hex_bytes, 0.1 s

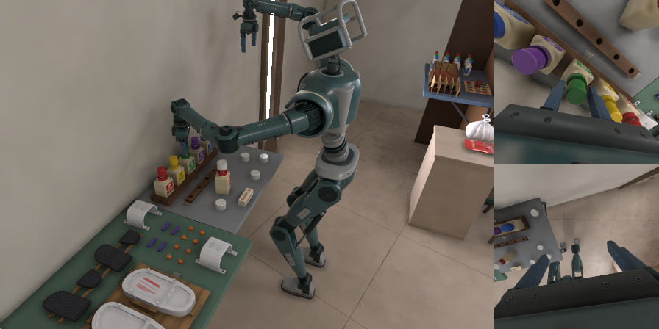R 13 522 1763, 0 100 0, 42 0 91, 110. L -270 838 1289, 1 100 0, 0 0 -100, 44. Base. Camera 985, 1 58 81, 100 -1 0

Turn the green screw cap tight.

8008008008008008000007FC7F97FE8077FC5439A3800800800
